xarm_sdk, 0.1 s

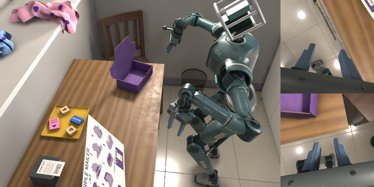R 398 -216 1002, 34 0 -94, -1 -100 0, 28. L 325 507 1044, 18 21 -96, 76 -65 0, 50. Base. Camera 351 1314 2009, 12 -73 -68, -99 -14 -2
right.set_servo_cartesian([398.0, -215.9, 1002.1, -179.9, -20.1, -0.3])
right.set_gripper_position(219)
left.set_servo_cartesian([325.1, 507.2, 1043.9, 179.8, -16.0, 49.8])
left.set_gripper_position(388)
base.move(0.0, 0.0, 0.0)

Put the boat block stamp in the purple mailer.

right.set_servo_cartesian([398.2, -215.6, 1002.1, -179.9, -20.0, -0.3])
left.set_servo_cartesian([325.5, 507.5, 1043.5, 179.8, -16.0, 49.8])
base.move(4.2, 7.5, -2.9)
